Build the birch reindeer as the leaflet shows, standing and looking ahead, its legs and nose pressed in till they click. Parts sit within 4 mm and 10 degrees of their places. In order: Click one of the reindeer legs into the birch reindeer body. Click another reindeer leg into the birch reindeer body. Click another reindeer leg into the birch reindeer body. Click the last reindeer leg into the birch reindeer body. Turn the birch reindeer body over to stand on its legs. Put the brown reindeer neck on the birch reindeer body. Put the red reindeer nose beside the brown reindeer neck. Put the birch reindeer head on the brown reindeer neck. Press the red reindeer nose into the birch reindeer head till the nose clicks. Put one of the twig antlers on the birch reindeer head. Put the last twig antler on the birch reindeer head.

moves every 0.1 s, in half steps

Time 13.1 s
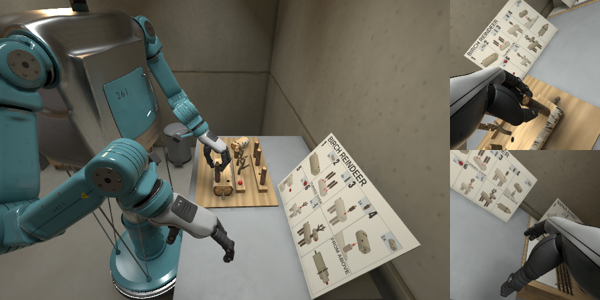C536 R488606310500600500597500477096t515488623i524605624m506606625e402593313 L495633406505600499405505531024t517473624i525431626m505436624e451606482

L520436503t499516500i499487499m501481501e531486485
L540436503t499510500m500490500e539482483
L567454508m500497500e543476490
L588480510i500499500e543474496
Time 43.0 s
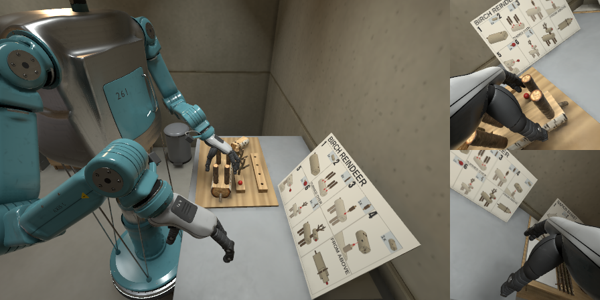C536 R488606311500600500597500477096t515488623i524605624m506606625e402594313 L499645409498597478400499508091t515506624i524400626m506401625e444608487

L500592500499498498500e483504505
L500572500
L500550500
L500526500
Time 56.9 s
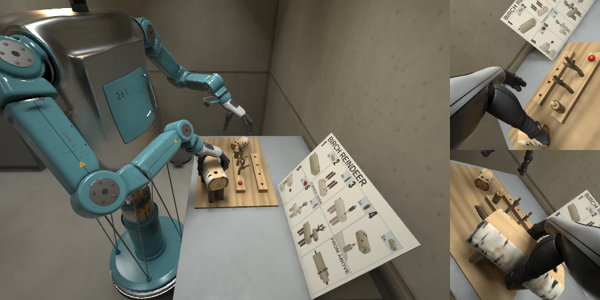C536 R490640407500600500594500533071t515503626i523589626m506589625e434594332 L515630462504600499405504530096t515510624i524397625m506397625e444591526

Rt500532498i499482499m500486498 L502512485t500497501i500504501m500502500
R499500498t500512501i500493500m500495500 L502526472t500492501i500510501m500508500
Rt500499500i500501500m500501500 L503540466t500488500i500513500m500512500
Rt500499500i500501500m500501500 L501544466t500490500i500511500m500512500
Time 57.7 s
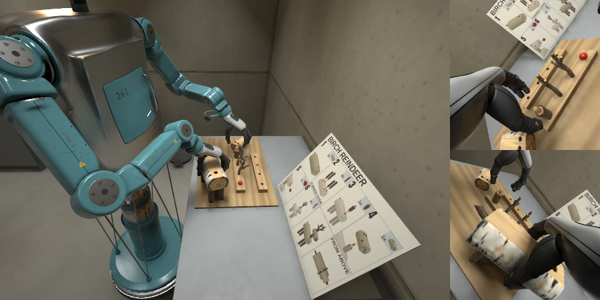C536 R490640406500600500594500533080t515498626i524594626m506594625e433594332 L516642455504600499405504530053t515489625i524421626m506420625e443598518

Rt500491498i500510500m500511500 Lt500492500i500504500m500505500
R500496500 Lt500498499i500504499m500503499
R500474500t500497499 Lt501485497i499511498m500511497
R500446500t500499500 Lt500500499i500501500m500501500
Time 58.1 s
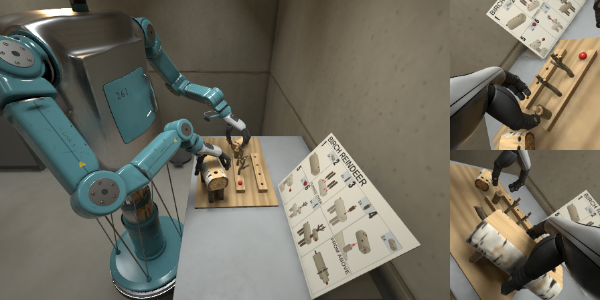C536 R490638406500600500594500533096t515490624i524602626m506604625e434593332 L516642455504600499405504530037t515480624i524428625m506427624e443598518

R498422494500504500500i500502499 Lt501488498i499505499m500505499
R499412482500508500500 Lt499505502i500495501m500496502
R496434451500514500500 Lm500497501
R497462418498518501500e482476443 Lt499507501
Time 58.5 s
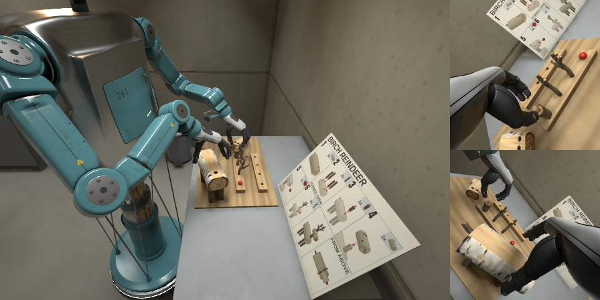C536 R490622402501600501596499528096t515489623i524600626m506604625e436590329 L516642455504600499405504530036t515478624i523427625m506427625e443598518

R494486400498522501500e464478431
R495498395500522500500e451480431
R493510396500522500500e444480435
R495512395500522500500
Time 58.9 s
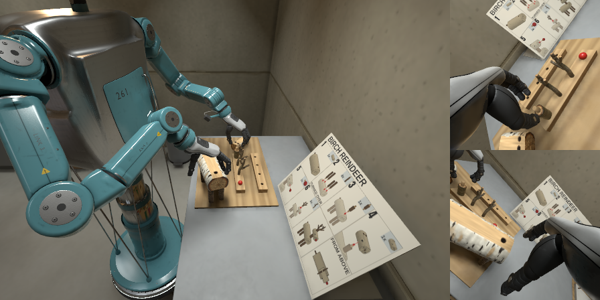C536 R488621380501600500599499513096t515489623i523600626m506604625e427585314 L516642455504600499405504530040t515481624i524425625m506426625e443598518

R495516395500522500500
R496518397499524498500
R494520398498524499500
R494520398498522501500
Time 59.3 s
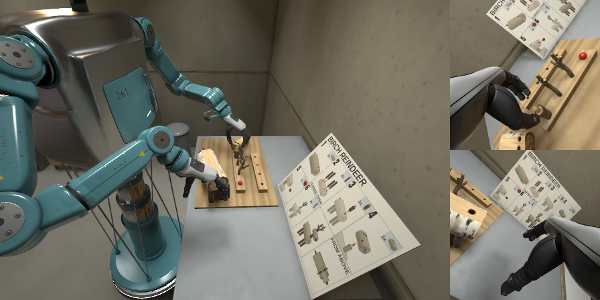C536 R487625358502600500600498496096t515489623i523600626m506604625e414580303 L516642455504600499405504530040t515481624i524425625m506426625e443598518

R495520402500520500500
R494520408499520498500e458466468
R495518424499518498500
R497512445500512500500
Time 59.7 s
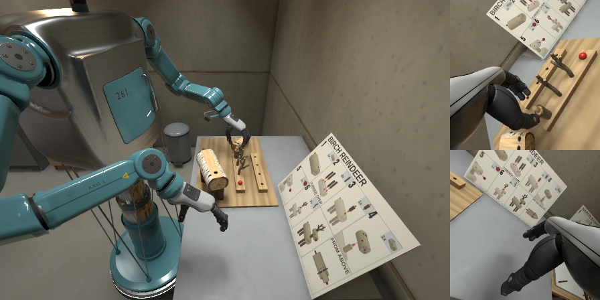C536 R486629339502600500598498482096t515489623i523600626m506604625e405573297 L516642454504600499405504530040t515481624i524425625m506426625e443598518

R498508471500506500500
hold
hold
hold
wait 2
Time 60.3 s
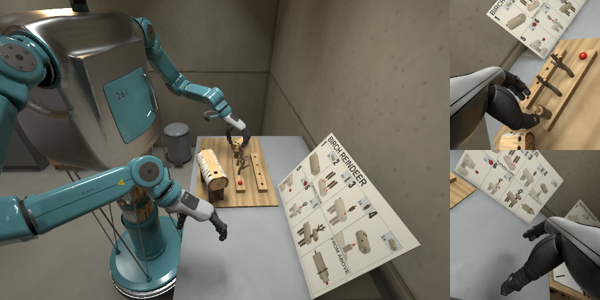C536 R486630336502600499598498479096t515489623i523600626m506604625e403572296 L516642455504600499405504530040t515481624i524425625m506426625e443598518

R500502500
hold
hold
hold
L501520502
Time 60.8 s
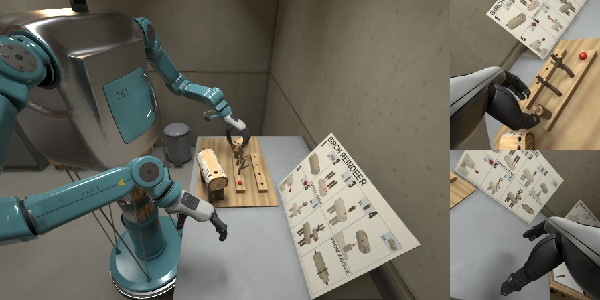C536 R486630336502600499598498479096t515489623i523600626m506604625e403572296 L516642455504600499405504530040t515481624i524425625m506426625e443598518

L502538501
L501548502
L500546500
L499538498
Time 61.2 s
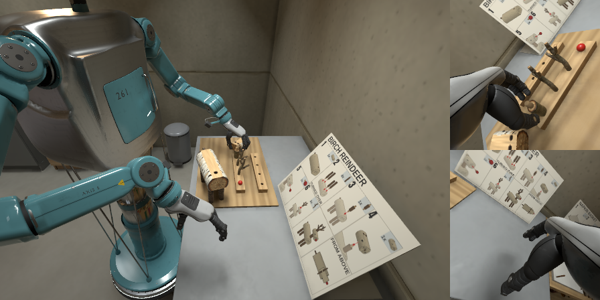C536 R486630336502600499598498479096t515489623i523600626m506604625e403572296 L516651455504600499405504530040t515481624i524425625m506426625e441600516

L500528500
hold
L500506500
hold
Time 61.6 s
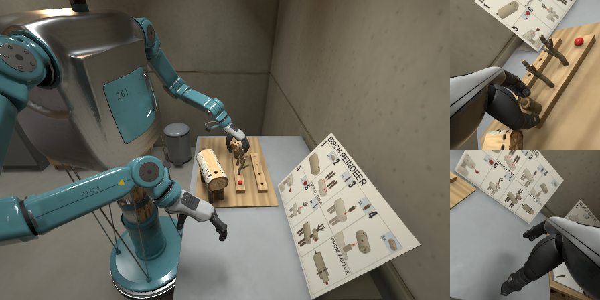C536 R486630336502600499598498479096t515489623i523600626m506604625e403572296 L516654455504600499405504530040t515481624i524425625m506426625e440600515

hold
L500498500
Lt500494500i500506500m500506500
Lt500488500i500511500m500511500
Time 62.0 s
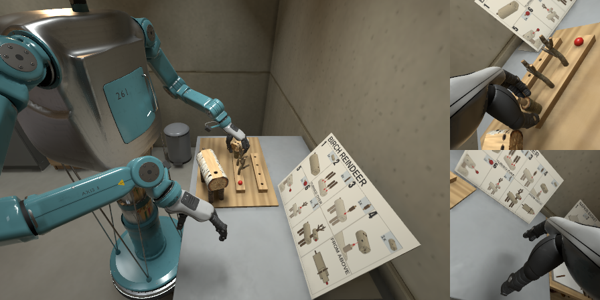C536 R486630336502600499598498479096t515489623i523600626m506604625e403572296 L516654455504600499405504530034t515478624i524429626m506429625e440600515

Lt500488500i500512500m500512500
Lt501497499i500502499m500501499
Lt501493498i500504498m500503498
Lt501487496i499506498m500505497
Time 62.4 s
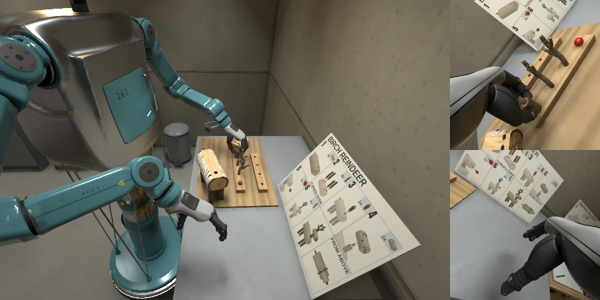C536 R486630336502600499598498479096t515489623i523600626m506604625e403572296 L516654455504600499405504530018t515469623i524436625m506436624e440600515

Lt501488497m500506499
Lt501492498i499505499m500504499
L500492500
L500476500
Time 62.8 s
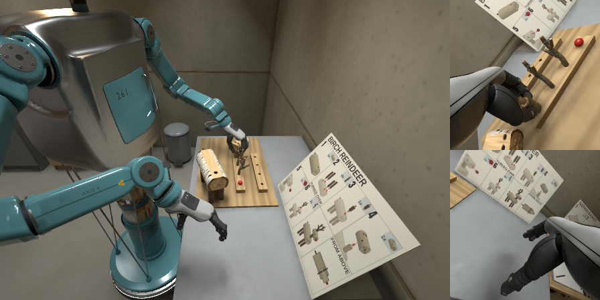C536 R486630336502600499598498479096t515489623i523600626m506604625e403572296 L516653455504600499405504530017t515469624i524436625m507437624e440600516

L500462500t501491498m500505499
L499452498499502498500i499505499
L498438494500506500500t501490498i499506499
L496418487500510500500t501489497m499505498
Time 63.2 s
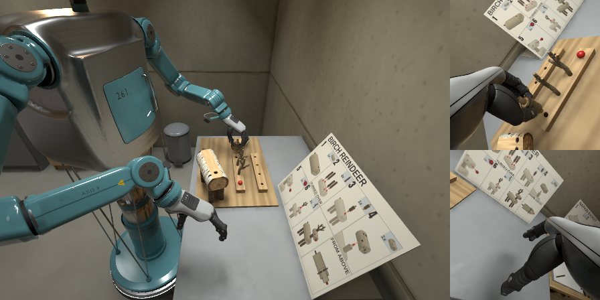C536 R486630336502600499598498479096t515489623i523600626m506604625e403572296 L516641454504600498406505533017t515469624i523437625m507437625e442598518

L490404474500514500500t501488496i499507498
L484402459500516500500t501486496m500506498e545482496
L479408441501516502500
L475418428501516502500i499507498
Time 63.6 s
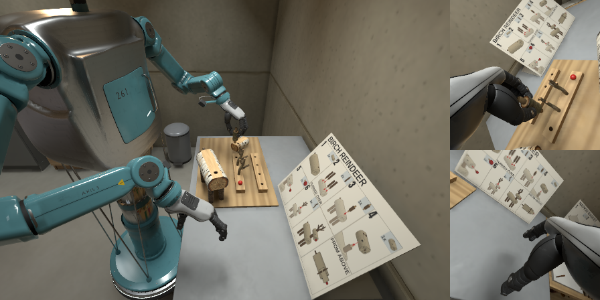C536 R486630336502600499598498479096t515489623i523600626m506604625e403572296 L512622444504600498410505543016t515469624i524437625m507437625e451595517

L469430415500516500500m499507497
L466442410500516500500
L464454404500516500500
L465466398500516500500
